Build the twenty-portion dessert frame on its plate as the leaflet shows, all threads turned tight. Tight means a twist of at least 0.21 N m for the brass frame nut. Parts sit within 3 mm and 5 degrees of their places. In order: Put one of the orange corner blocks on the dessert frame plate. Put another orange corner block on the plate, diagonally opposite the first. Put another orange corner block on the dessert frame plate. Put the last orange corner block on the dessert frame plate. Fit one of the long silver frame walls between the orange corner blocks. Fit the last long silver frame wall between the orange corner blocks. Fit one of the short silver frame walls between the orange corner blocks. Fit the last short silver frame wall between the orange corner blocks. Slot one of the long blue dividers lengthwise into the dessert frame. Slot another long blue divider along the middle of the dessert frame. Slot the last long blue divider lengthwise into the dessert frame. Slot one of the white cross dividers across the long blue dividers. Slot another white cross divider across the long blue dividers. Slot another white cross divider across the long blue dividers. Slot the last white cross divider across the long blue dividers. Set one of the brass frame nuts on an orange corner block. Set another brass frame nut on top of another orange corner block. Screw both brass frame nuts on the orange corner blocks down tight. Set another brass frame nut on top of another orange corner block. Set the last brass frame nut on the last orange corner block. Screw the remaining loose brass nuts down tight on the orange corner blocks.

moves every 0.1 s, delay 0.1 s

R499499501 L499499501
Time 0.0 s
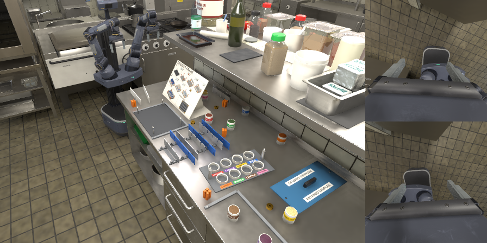C536 R360693776500600500430500429110e295666807 L429694848500600500430500429110e395666912

R499498501 L499498501
R499495501e500495500 L499495501e500495500
R499490500e500489500 L499490501e500489500
R499484500e500484500 L499484501e500484500
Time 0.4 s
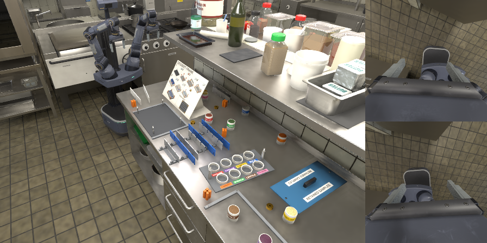C536 R360691776500600500430500429110e295663807 L429692848500600500430500429110e395663912

R500480501e501481500 L499480500e500481499
R500476501e502479499 L500476500e501479498
R499473501e503479499 L500473501e501479497
R499475501e502479500 L499475501e501479499
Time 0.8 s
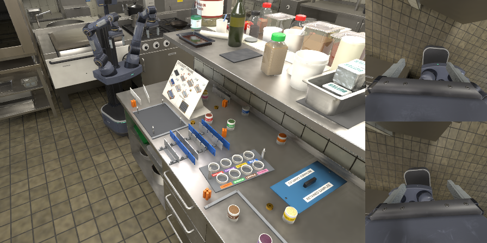C536 R360680776500600500430500429110e296655806 L429682848500600500430500429110e395655911

R499478501e501479500 L499478501e500479500
R499479501e500480500 L499479501e500479500
R499478500e500479499 L499478500e500479499
R499479500e500479500 L499479501e500479499
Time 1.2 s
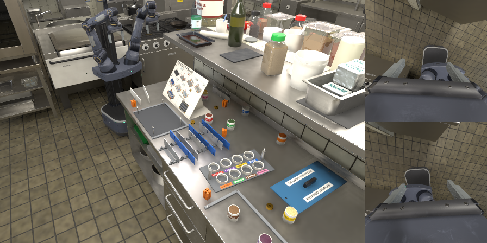C536 R360671776500600500430500429110e296645806 L429672848500600500430500428110e395645911

R499480501e500479500 L499479501e500479500
R499479502e500480500 L499479501e500480500
R499479501e500480500 L499480501e500480500
R500480500e501480500 L499480500e501481500
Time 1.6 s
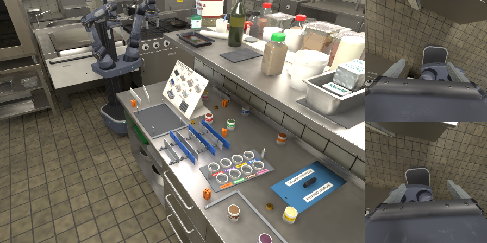C536 R360662776500600500430500429110e296636806 L429663848500600500430500429110e395636911

R500480501e500480500 L499480500e500480500
R499479501e500479500 L500480501e500479500
R498480501e500480500 L499479501e500479500
R499478501e501479500 L499477501e500479499
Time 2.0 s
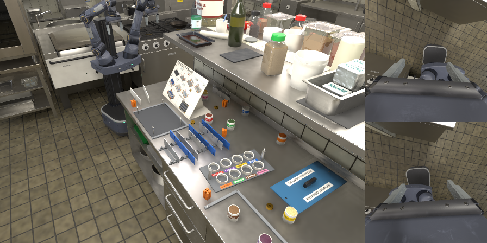C536 R360653776500600500430500429110e296627806 L429654848500600500430500429110e395627911

R499479501e501480500 L499479501e500479500
R499479501e500480499 L499479501e500480500
R499480501e500480499 L499480501e500480500
R499479500e501480500 L499480501e500480500
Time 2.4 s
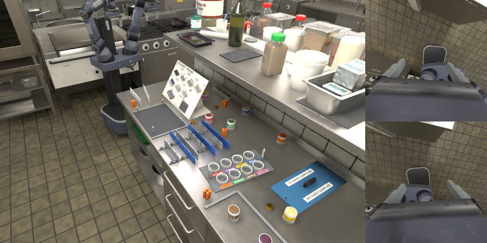C536 R360644776500600500430500429110e296618806 L429645848500600500430500429110e395618911

R499479501e501479500 L499479501e500479500
R499482501e499479500 L499481501e500480501
R499486501e497480500 L499485501e500480502
R499491501e498486500 L499491501e500487502
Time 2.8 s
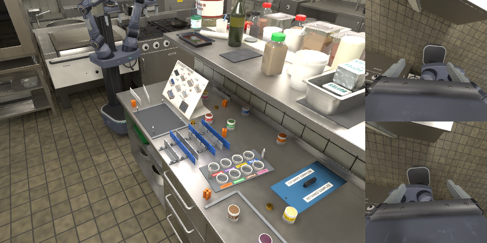C536 R360636776500600500430500429110e295609806 L429638848500600500430500429110e395609912

L499496501
hold
hold
R499498501
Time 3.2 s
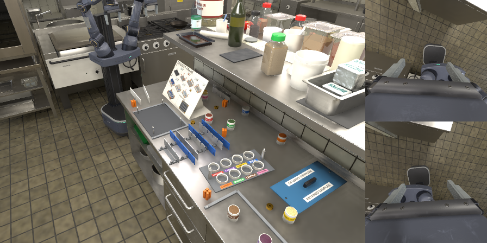C536 R360636776500600500430500429110e295608807 L429637848500600500430500429110e395608912

hold
hold
B500495503
B500486509
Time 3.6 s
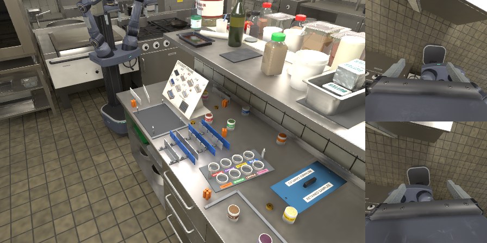C536 R360635776500600500430500428110e295608806 L429637848500600500430500428110e395608912

B501476516
B502467522
B502458527
B503451532
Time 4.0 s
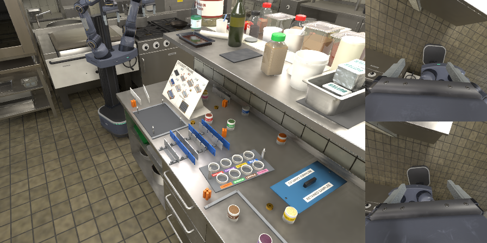C536 R357635768500600500435500424110e290608794 L421637845500600500435500424110e383608906

B503445536
B504440539
B504435543
B504433544
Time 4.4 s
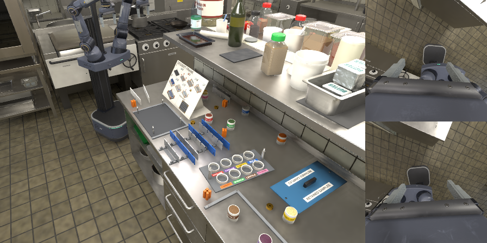C536 R354635753500600500444500417110e285608771 L408637837500600500445500417110e363608893

B504433544
B505432544
B504436542
B504439540
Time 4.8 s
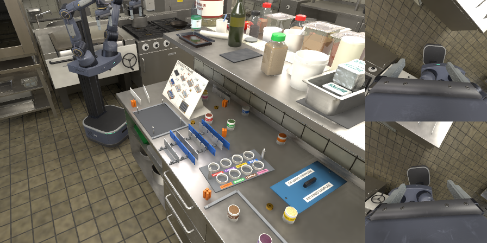C536 R352635734500600500456500410110e281608744 L395637825500600500456500410110e343608875

B503445536
B503450533
B502457528
B502466522
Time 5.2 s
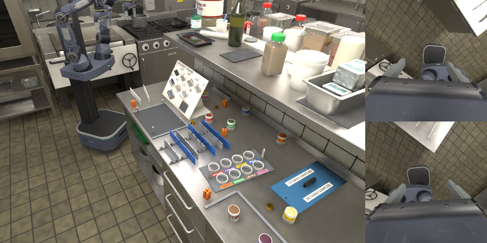C536 R352636721500600500465500406110e281608723 L386637815500600500465500406110e329608861

B501475516
B501485510
B500493505
B499493505
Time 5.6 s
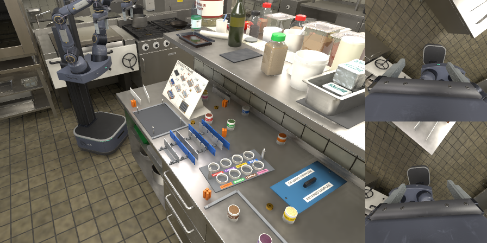C536 R353635717500600500469500405110e281608716 L383637812500600500469500405110e324608855

B497485511
B496474519
B495463526
B494454533
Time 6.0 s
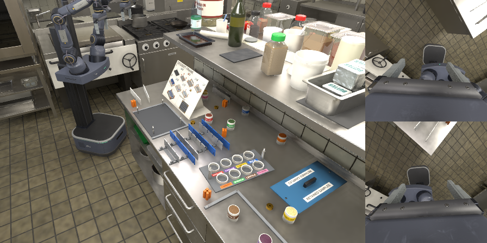C536 R352635712500600500474500403110e280608707 L377637809500600500474500403110e316608848

B494447539
B494442542
B493438545
B492434548
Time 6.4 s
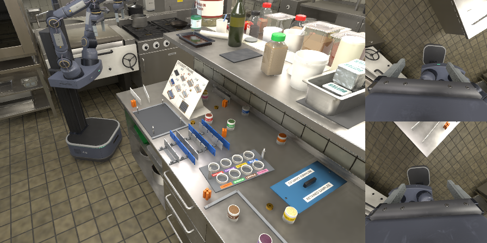C536 R352635700500600500486500401110e282608686 L364637799500600500487500401110e299608830

B493435547
B493434548
B493437545
B493445540
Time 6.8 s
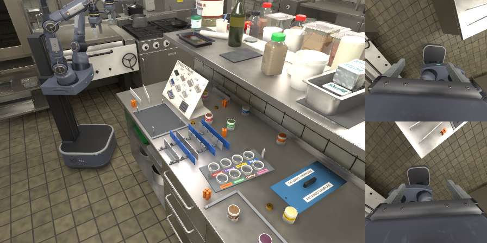C536 R353635685500600500501500400110e286608662 L351637785500600500501500400110e283608807

B494450537
B495457531
B496467524
B496478517
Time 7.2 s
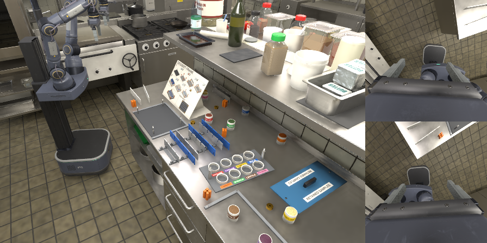C536 R356636675500600500510500401110e291608646 L344637775500600500510500401110e273608791

B498488509
B499494504
B499490507
B498481516
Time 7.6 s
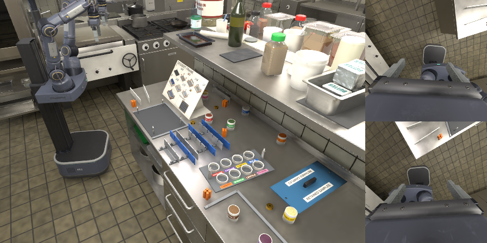C536 R356635675500600500513500401110e292608643 L342637774500600500513500401110e271608786

B497470524
B497460532
B496453538
B496446544
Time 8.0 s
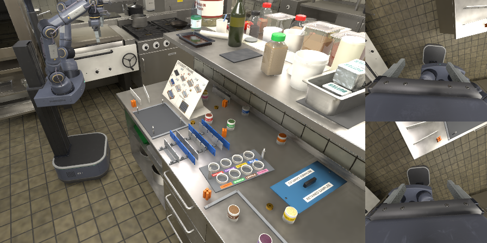C536 R360635668500600500522500402110e299608630 L337637765500600500522500402110e265608771

B496441548
B496436552
B496433554
B496432555
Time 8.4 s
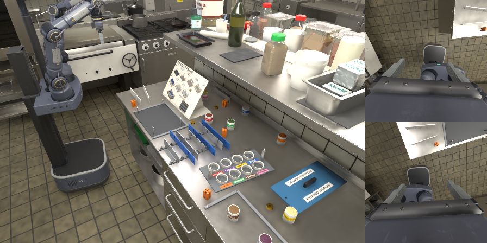C536 R368635658500600500537500407110e314608611 L330637751500600500537500407110e258608745

B495434553
B495437552
B496441549
B497447543
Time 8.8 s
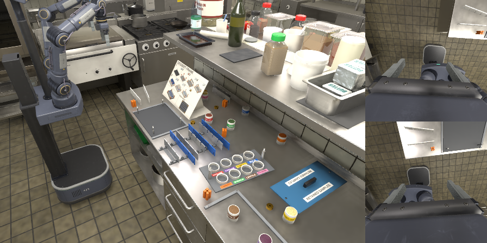C536 R377635649500600500551500414110e331608595 L325637734500600500551500414110e254608718

B497455536
B497463530
B497473522
B498482514
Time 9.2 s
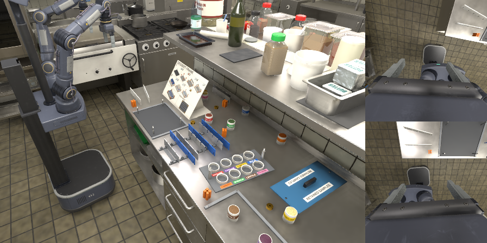C536 R384635644500600500559500419110e342608586 L324637724500600500559500419110e255608702

B499493506
B498495505
B495488512
B491478521
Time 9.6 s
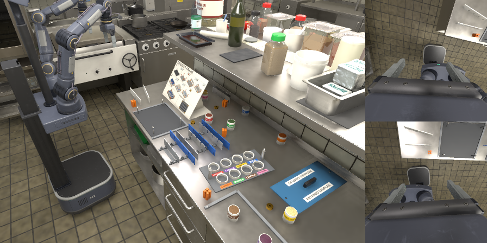C536 R384635645500600499561499421110e345608584 L322637723500600499561500421110e254608697

B487470529
B484461537
B482454544
B481448550
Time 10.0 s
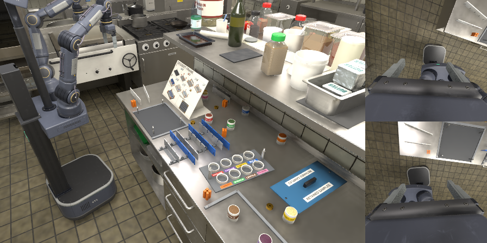C536 R386635638500600500569500428110e353608574 L315637710500600500569500428110e251608678

B479444554
B477439559
B477438559
B476435562
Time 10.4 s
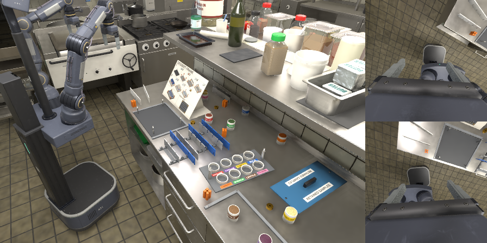C536 R390635631500600500581500441110e369608563 L308637689500600500581500441110e250608646

B477437561
B477438559
B478441556
B480448550
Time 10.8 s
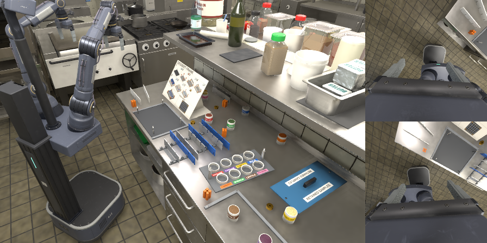C536 R397635624500600500590500456110e388608553 L306637666500600500590500457110e256608614

B482454545
B485460539
B488468531
B490476523
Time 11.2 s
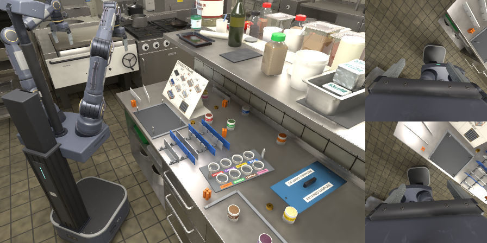C536 R401635620500600500595500468110e401608549 L306637652500600500595500468110e262608594

B493485515
hold
hold
hold
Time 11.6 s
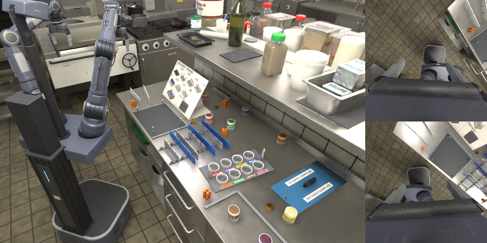C536 R402635620500600500595500470110e404608548 L306637649500600500595500470110e264608589

hold
hold
hold
hold
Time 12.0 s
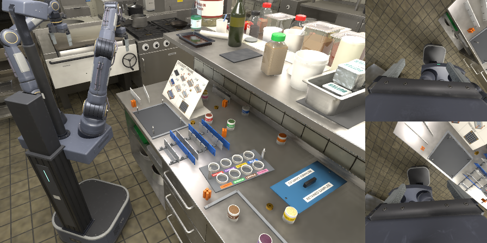C536 R402635620500600500595500470110e404608548 L306637648500600500595500470110e264608589

hold
R500508501500502500460 L493506497500499500500
R501518504500504500460 L486513494500498500500
R501530507500506500460 L477522491500497500500
R501540511500508500500 L470530490500495500500
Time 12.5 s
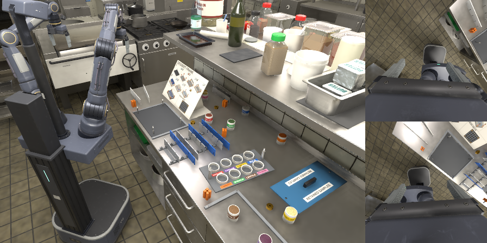C536 R402641621500600500594500466109e404608548 L302641647500600500596500472110e259608584

R501546513500509500460 L465534489500495500500
R502549514501510500460 L464535488500495500500
R502550514501510500471 L464536487501494500500
R502549513501510500500 L464536487501494500500
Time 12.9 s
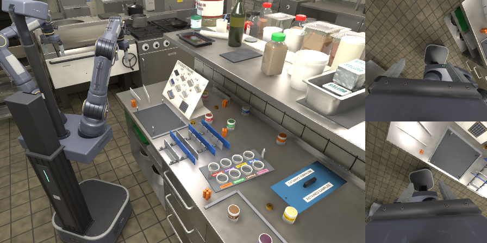C536 R403662628500600499588500453052e405609550 L287656643500600500598500480110e251609572

R502550514500510500500 L463536487500495500500
R502550514500510500500 L463536487500495500500
R503549514501510500500 L464535488500494500500
R503550514501510500500 L464536487500494500500
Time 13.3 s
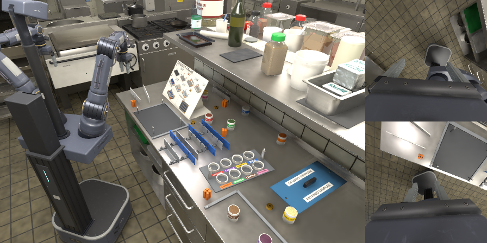C536 R404684634500600499580499440044e405611559 L270673638500600500599500488110e248611561

R502548514501509500500 L465535488500495500500
R502550514501510500500 L466533488501495501500
R503550514501510500500 L471528489501496501500
R503548513500510500500 L477523492500497500500
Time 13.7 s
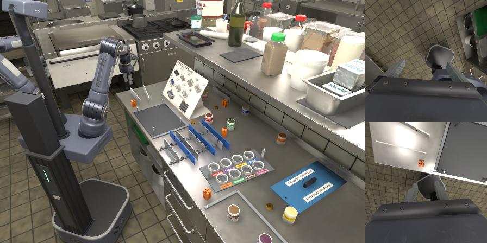C536 R405706641500600500570500429044e405616572 L256688633500600500600500496110e249611556

R502546513500509500500 L483517494500497500500
R502543512501508500500 L489510495
R501535509501507500500 L494504496
R501527505501505500500
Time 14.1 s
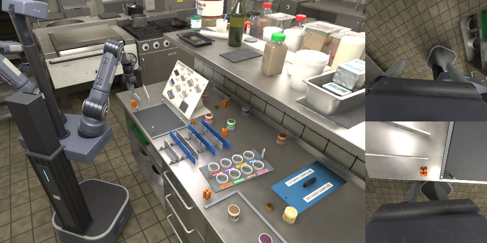C536 R406727647500600499560500420044e405623584 L249695631500600500600500499110e249611556

R501520503
R501515501500501500500
R500507500
hold
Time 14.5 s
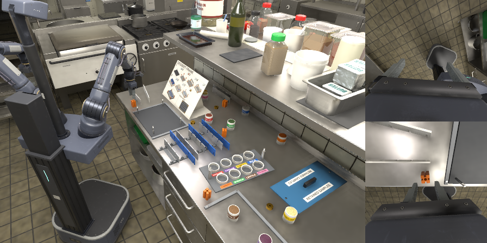C536 R406735648500600499557500418044e405626588 L249695631500600500600500499110e249611556

hold
hold
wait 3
R501499498 L500499498
hold
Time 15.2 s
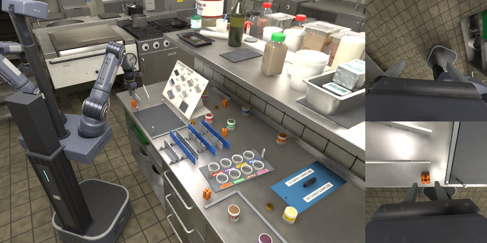C536 R406735648500600500557500418044e405626588 L249695631500600500600500499110e249611556

R500499498
hold
hold
R500505500
R500512501
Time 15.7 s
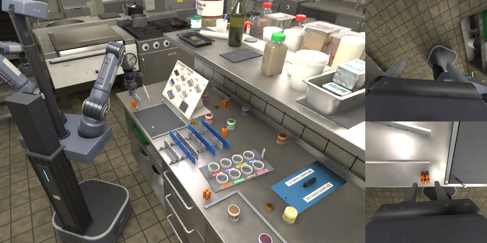C536 R406735648500600500557500418044e405626588 L249695631500600500600500499110e249611556

R500517501
R500520500
R500520499
R500518499
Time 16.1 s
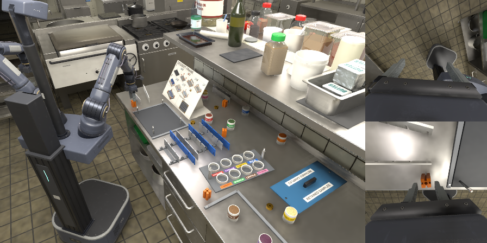C536 R406743649500600499557500418044e406630593 L249695631500600500600500499110e249611556

R500514499501500499500
R501510498
R500505499
hold
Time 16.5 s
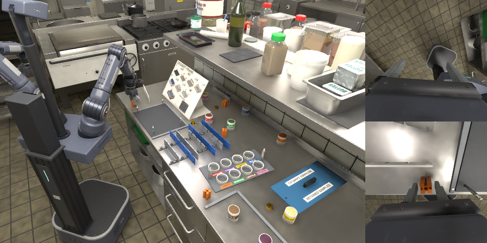C536 R406749648501600500557500418044e405632595 L249695631500600500600500499110e249611556

hold
R500499499500500500475
hold
hold
hold
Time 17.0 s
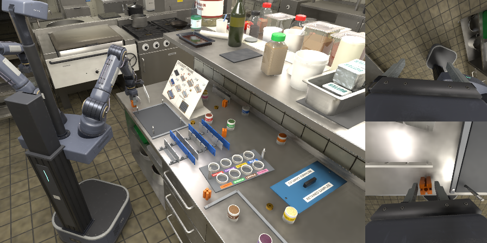C536 R406749648501600500557500418030e405632595 L249695631500600500600500499110e249611556

hold
hold
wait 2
R501491499
R501481499
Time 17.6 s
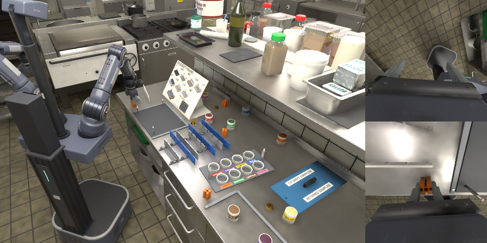C536 R406748648501600500557500418027e405632595 L249695631500600500600500499110e249611556

R500471499
R500464499
R502459496
R505462490500501501500
